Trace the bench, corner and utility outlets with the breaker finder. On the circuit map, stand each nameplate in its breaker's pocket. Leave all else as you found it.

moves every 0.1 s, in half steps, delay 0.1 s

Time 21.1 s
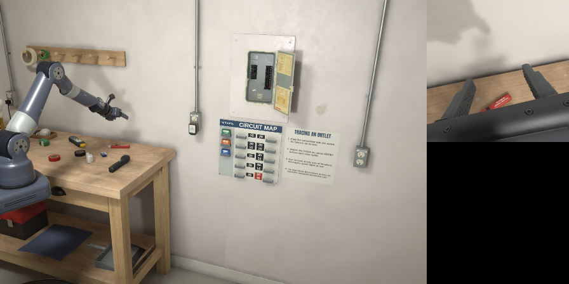C520 R361656773535553577593487466074e313573668

B486537517
B489529514
B493520510
B497510505
hold
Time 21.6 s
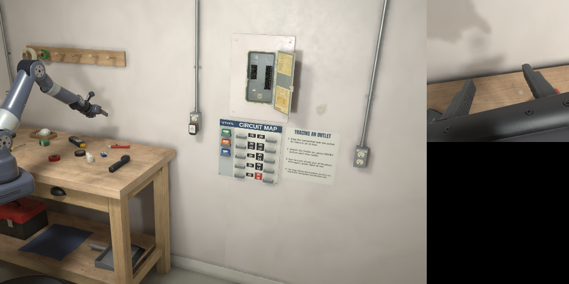C520 R332656785530553579595487472074e290573676

hold
hold
hold
R482518503482494491500
R466540506461488482500
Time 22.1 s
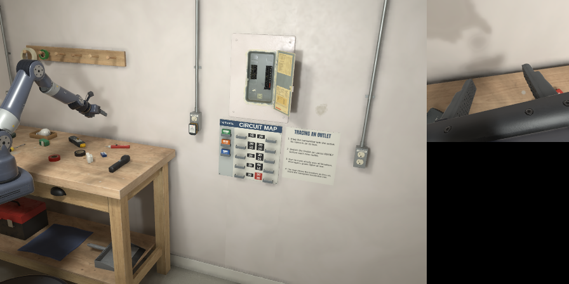C520 R331657785530553579595487472074e289573677

R454552508451482480500
R448556507447476485500
R440560507445470491500
R434558505448464497500
R432554503452458504500
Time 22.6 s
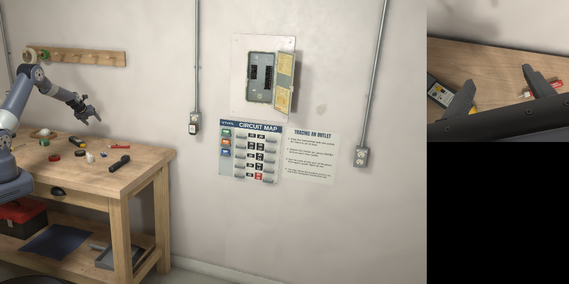C520 R319670787527579555594467502074e284580686

R432550501457456512500
R434546497461454516500
R432542495465452518500
R440534493471454519500
R449528490477460519500
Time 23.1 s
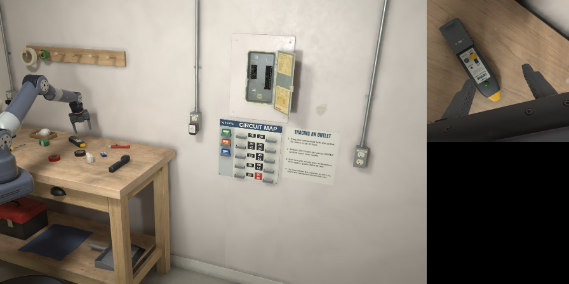C520 R300684788501597525585486550074e283595697

R472514491487476511500
hold
hold
R502498498
R502504500500500500487
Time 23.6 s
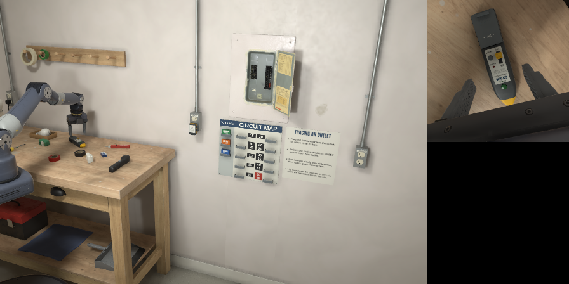C520 R293688787489599513574500567074e283604701

R498530502
R494558502
R492570504502502502500
R494564504
R498540500
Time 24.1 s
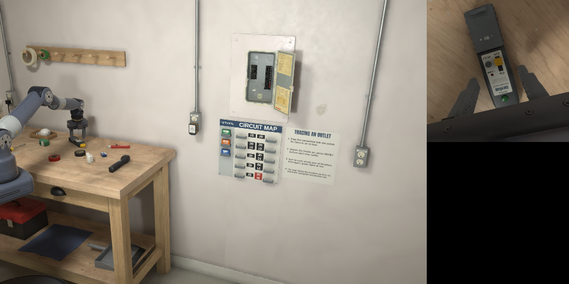C520 R292699789488598513575500566061e283610704

hold
R500498498
R500498498500500500476
hold
hold
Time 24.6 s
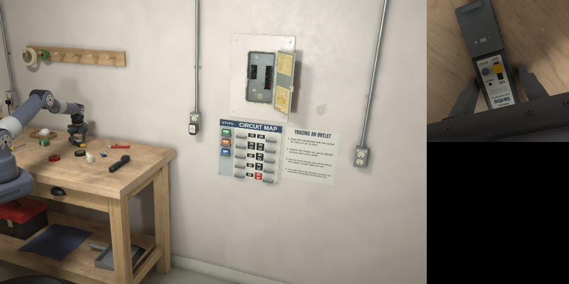C520 R292705789488598513575500566057e283614705

hold
hold
hold
R504456496500502498500
R509416490498508498500
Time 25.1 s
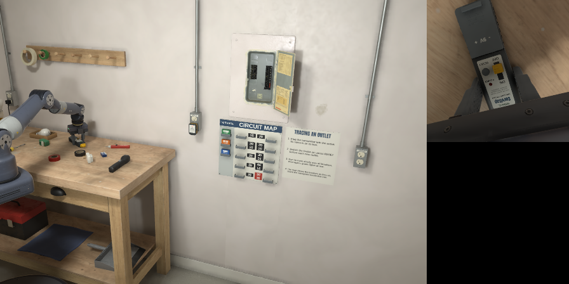C520 R292704789488598513575500566048e283614705

R533400470494528498500
R560410449490548494500
R575428438490560492500
R579444432490566491500
R581454428490568491500
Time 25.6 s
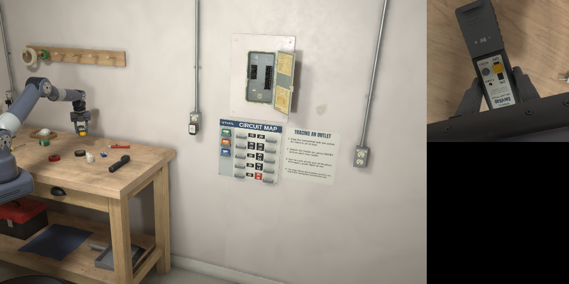C520 R305682778498600509594499533048e286597697

R578456426490566491500
R578460422491566488500
R578462420491568486500
R576464422491566486500
R576464422493566484500
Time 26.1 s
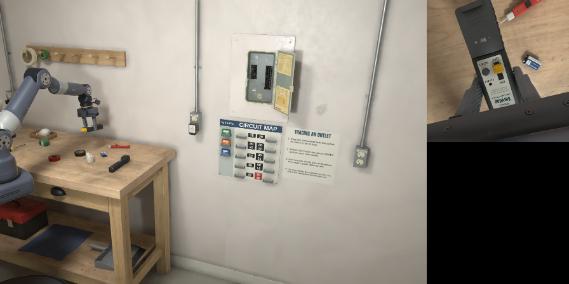C520 R326671758511599498595489471048e291584687

R574462418493566482500
R570462418495566482500
R568466421497566482500
R568466421497564482500
R562468425497558482500
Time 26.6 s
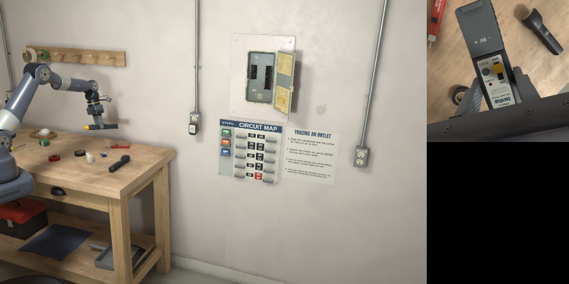C520 R346662737521596483557474422048e296577678

R551470435497550484500
R528482461499530488500
R507492488
hold
hold
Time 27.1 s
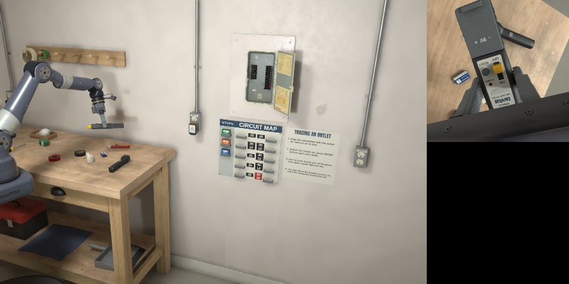C520 R355657726524594475529468410048e299574673

hold
R500498498 B500498502
B499493507
B497488512
B496484516
B496480520
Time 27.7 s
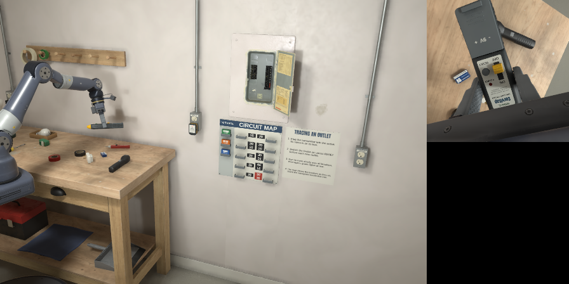C520 R354657726525594475531468410048e300574672

B495475526
B494471530
B493467535
B493463539
B492459542
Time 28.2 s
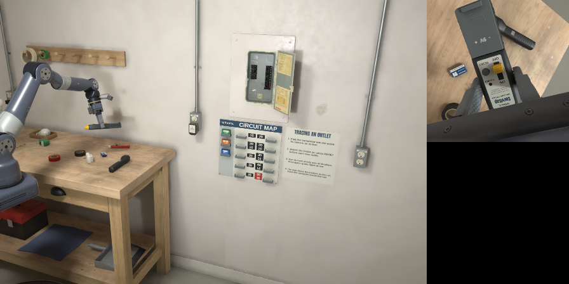C520 R351657725527594478540468414048e302574665

B491455547
B491452550
B491449553
B490444557
B490442560
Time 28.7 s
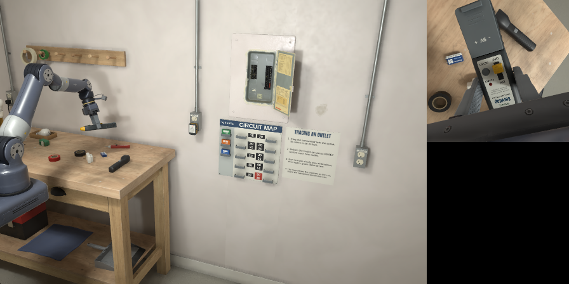C520 R346657722531594483555468423048e309574654

B489439563
B489437565
B489433569
B489433569
B489431572
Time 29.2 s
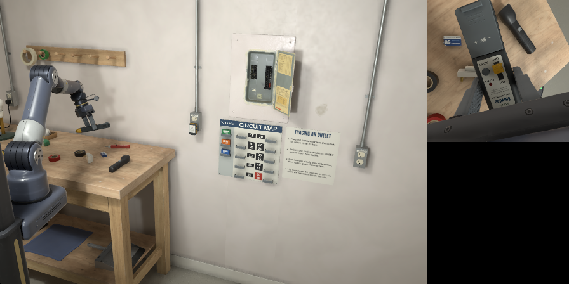C520 R341657715534594491572468438048e321574641

B488429573
B488429573
B488427576
B488426577
B488427575
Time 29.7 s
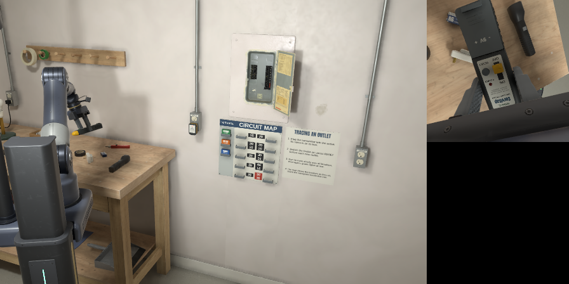C520 R336657708535594501586468461048e338574631

B488426576
B489428574
B489428574
B488427575
B488431572
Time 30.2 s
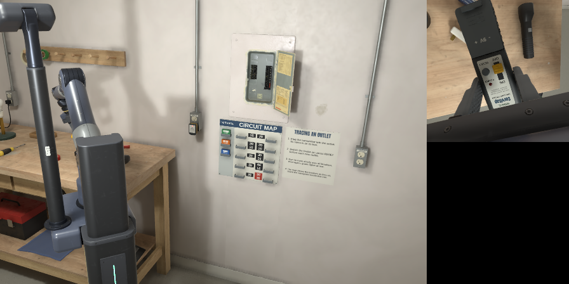C520 R334657698533594511594468487048e358574625

B489431571
B489434568
B489434568
B489438564
B490440563
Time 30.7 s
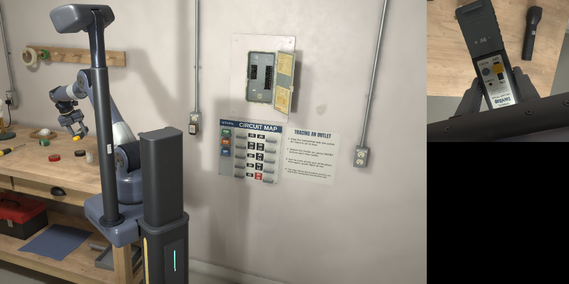C520 R335657690529594519594468513048e377574626

B490443559
B490446555
B490449553
B491453549
B492457545
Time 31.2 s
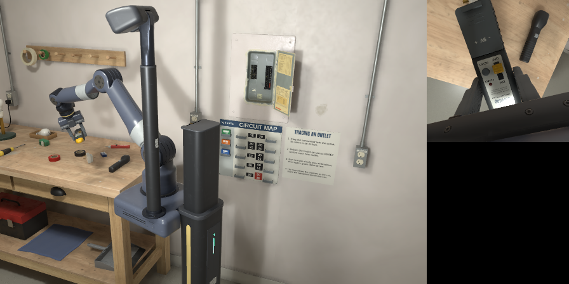C520 R337657683524594525589468533048e393574630

B493460541
B493464537
B494469533
B494473528
B495477524
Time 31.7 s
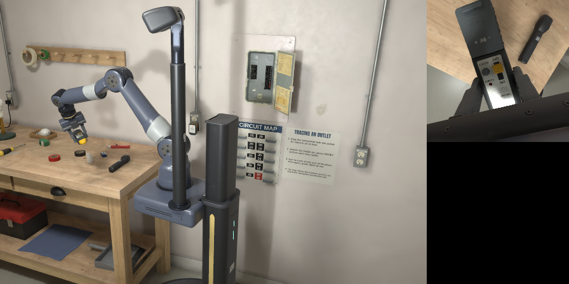C520 R339657679520594529583468546048e402574635

B496481520
B497486515
B498490510
B499495505
hold
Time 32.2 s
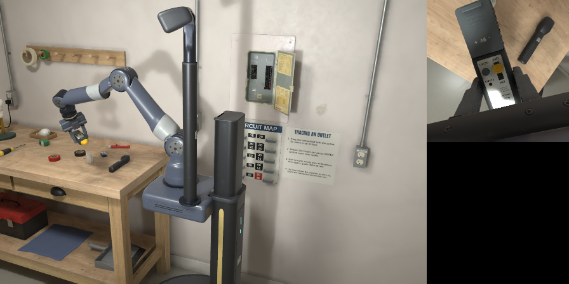C520 R340657677518594530579468552048e406574637

hold
R525510525502524504500
R549522552502548506500
R563528567502562508500
R563528567504564508500
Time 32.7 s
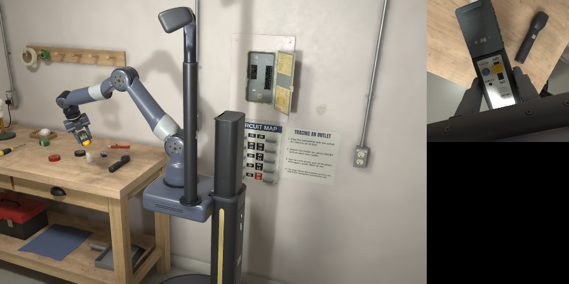C520 R345660682521594527588470537048e407574641

R568532571504568508500
R565532569504568508500
R565532569506566508500
R565532569508568508500
R563530567508566508500
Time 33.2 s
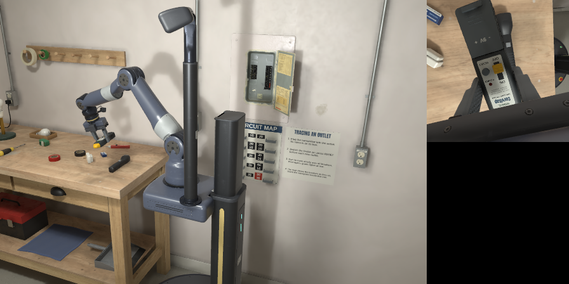C520 R363669701528595516594477475048e411576653

R563530567508566508500
R563532567508568506500
R561532567508568506500
R561532569508568506500
R559530567508566506500
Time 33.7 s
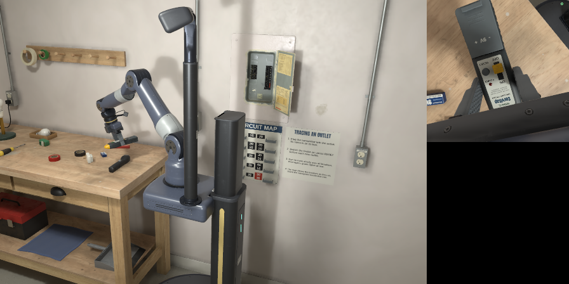C520 R379679720528596504560486422048e416580667

R559532567508568506500
R557532565510566506500
R557534567510566506500
R553532567510564508500
R549532564510562508500
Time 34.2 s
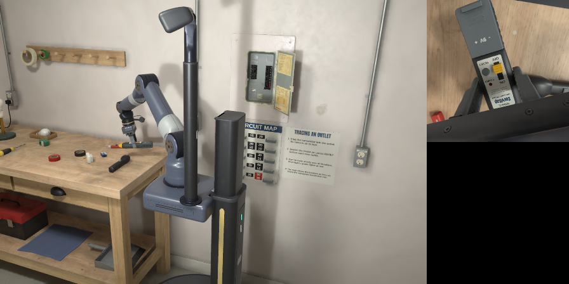C520 R395688738523597496502495400048e423588681

R539528552508550506500
R524518531504530504500
R508504510502510502500
hold
hold
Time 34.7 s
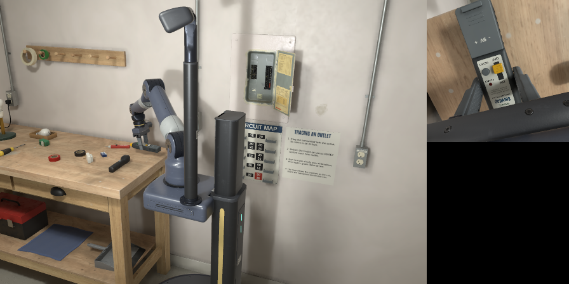C520 R403695750516599494465500406048e429595689

hold
hold
hold
R500496496
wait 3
R502526498500502498500
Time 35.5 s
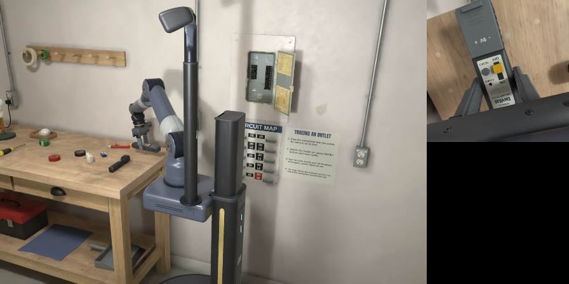C520 R403695750516599494465500406048e429594689

R502552498498502496500
R500550500
R500532500
R502514498
hold
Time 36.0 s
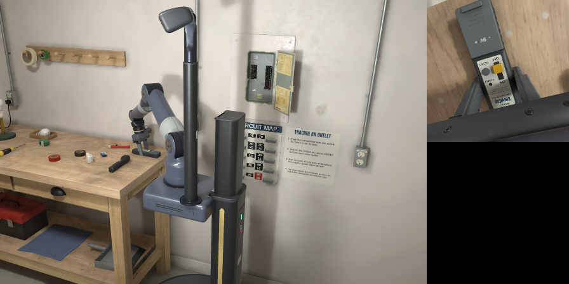C520 R403704750518598493464500407048e427601692

hold
R502504498500500500512
hold
hold
R502498498
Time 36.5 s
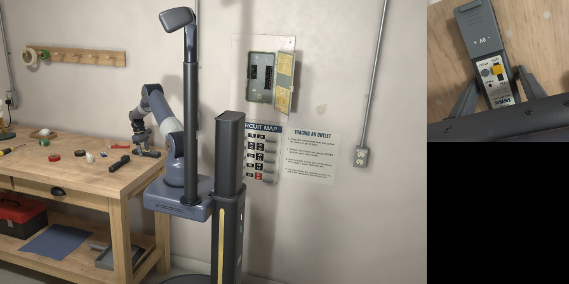C520 R403705750518598493464500407060e427601692

hold
hold
R502460500500494502481
R502428502502482504500
R504432504502462508500
R506460506500446510500
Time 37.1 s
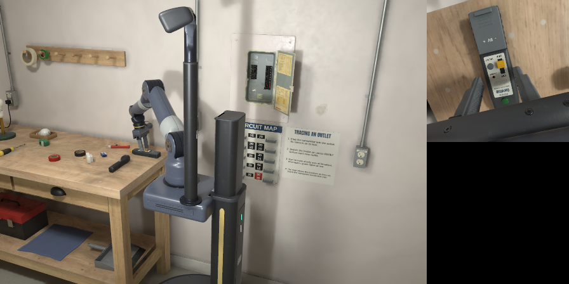C520 R403696750516599496474500403043e428596690

R506474510502438510500
R506482510504436510500
R504484508504434510500
R504484508506434510500
R504486506508434508500
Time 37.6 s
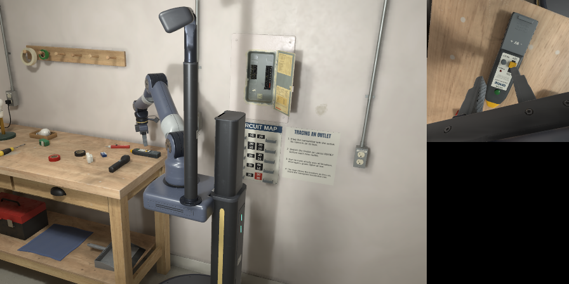C520 R404690753507600505532502405041e433587686

R506484506508436508500
R504484506508436508500
R504484504510436506500
R502484504510438506500
R504484504512438505500
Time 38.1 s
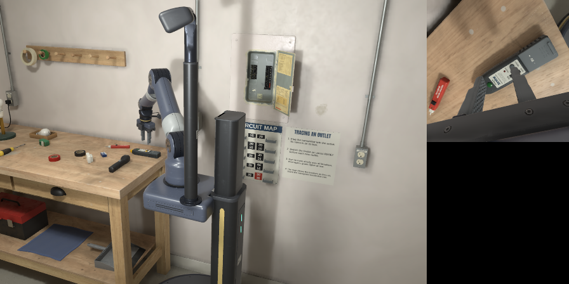C520 R405686754494599513580513441041e437581683

R504484502512438505500
R504484500514438503500
R504486502516442503500
R502488502516444503500
R502492498516444501500
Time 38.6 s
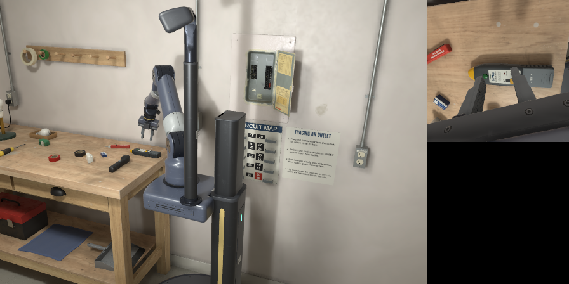C520 R406682755481596519598521495041e442577681

R504494498516444501500
R504498498516446501500
R504504498516448501500
R504508496516450501500
R504510496518450501500
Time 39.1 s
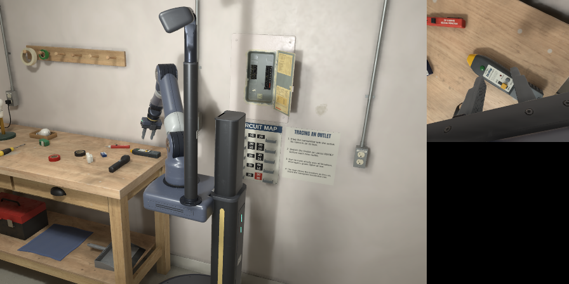C520 R406682755469593520587519546041e446575681

R502510494518450501500
R504512494518450501500
R504512494520452503500
R504512494520454503500
R504512492520454501500
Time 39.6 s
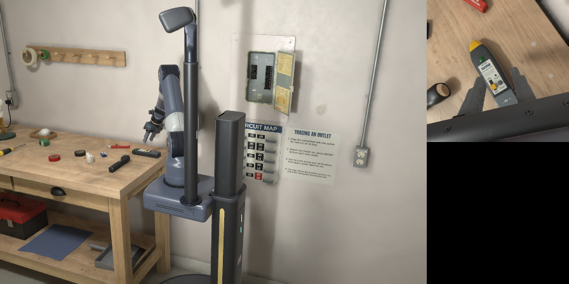C520 R407686754458589519556509583041e449576683

R504510494518460501500
R502506496512476501500
R500502498504492500500
hold
hold
